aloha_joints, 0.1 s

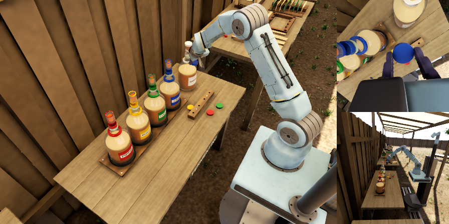R joints 18 43 -9 92 8 23 -16, 645 -266 302, 39 -19 -90, -43 -90 0, 41. Torso joints 592. Base. Camera 146 667 1050, 39 -55 -74, -83 -56 -3
[0.323, 0.747, -0.153, 1.612, 0.146, 0.406, -0.283, 0.58, 0.592, 0.000, 0.000, 0.000]

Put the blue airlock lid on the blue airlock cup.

[0.221, 0.716, -0.207, 1.568, 0.117, 0.487, -0.228, 0.38, 0.592, 0.000, 0.000, 0.000]
